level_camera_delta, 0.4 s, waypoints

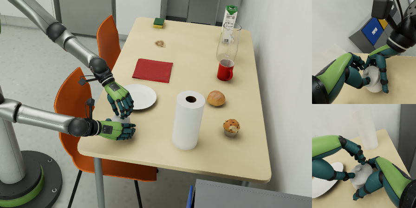R -97 980 1036, 24 56 79, 96 1 -29, 96, tips 15 -12 123, 21 105 124, 4 106 125, -13 106 122, -28 104 103. L -98 929 1040, 22 95 -22, -65 31 69, 32, tips 15 -23 124, 21 -70 125, 4 -70 126, -12 -71 122, -27 -73 109. Camera 1024, 4 64 77, 100 -6 0

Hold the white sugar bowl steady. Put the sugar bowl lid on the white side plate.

R500500500500500500485t500512501i500488501m500492500r500487500l501490505 L500500500500500500484t500493500i500509500m500510500r500509500l500509500
